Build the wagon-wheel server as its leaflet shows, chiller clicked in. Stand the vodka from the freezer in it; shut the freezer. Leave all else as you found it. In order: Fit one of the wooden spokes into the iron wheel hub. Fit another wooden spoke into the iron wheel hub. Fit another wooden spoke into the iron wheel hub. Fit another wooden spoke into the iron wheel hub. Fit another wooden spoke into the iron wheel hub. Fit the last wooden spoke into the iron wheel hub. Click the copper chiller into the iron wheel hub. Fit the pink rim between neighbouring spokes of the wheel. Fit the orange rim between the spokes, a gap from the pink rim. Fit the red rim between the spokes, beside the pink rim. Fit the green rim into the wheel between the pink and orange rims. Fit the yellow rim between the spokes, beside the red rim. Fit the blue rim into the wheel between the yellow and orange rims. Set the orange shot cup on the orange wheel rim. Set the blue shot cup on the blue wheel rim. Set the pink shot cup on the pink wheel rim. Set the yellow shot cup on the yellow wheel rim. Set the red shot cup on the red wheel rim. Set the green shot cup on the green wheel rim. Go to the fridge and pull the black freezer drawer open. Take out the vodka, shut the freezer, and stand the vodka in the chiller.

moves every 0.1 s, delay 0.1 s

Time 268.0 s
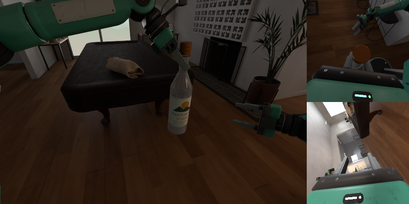C531 R583583366422515561501597478062e654559244 L528535360564577494491500400028e404510324 E517532

B554492459
B552492460
B549493462
B546493465
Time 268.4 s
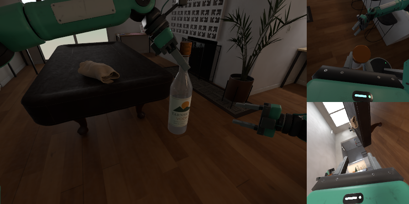C531 R583583366422515561501597478062e654559244 L528535360564577494491500400028e404510325 E517532

B542494468
B538495470
B534496473
B531496477
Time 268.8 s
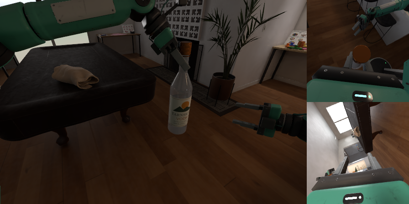C531 R583584365422514561501597478062e654559244 L528536360564577494491500400028e404510326 E517532

B527496480
B522497483
B517498487
B512499491
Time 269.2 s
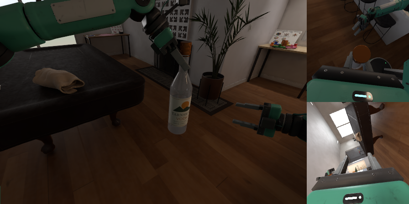C531 R583584365422514561501597478062e654559244 L528536360564577494491500400028e405510327 E517532

B507499494
hold
B503500498
B507500496
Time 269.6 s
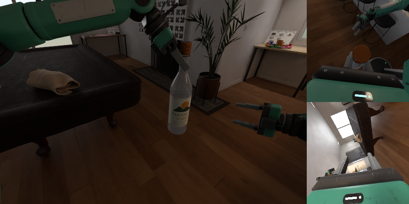C531 R583583366422514561501597478062e655559244 L528535360564577494491500400028e406510329 E517532

B512500494
B517500491
B522500488
B526499485
